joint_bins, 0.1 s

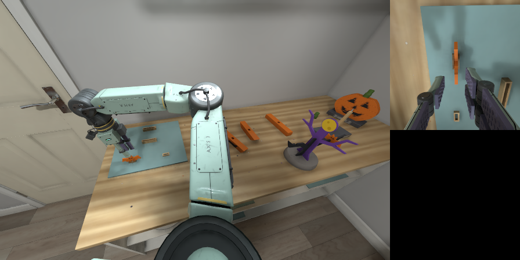R joints -4 108 -90 101 -73 95 -11, 521 384 94, 6 -13 -99, 90 43 0, 30. Torso joints 615. Base. Head 12 43. Camera 237 18 550, 71 16 -68, 21 -98 0

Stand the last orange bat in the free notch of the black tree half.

127 127 128 127 129 128 127 64 128 128 128 128 128 128
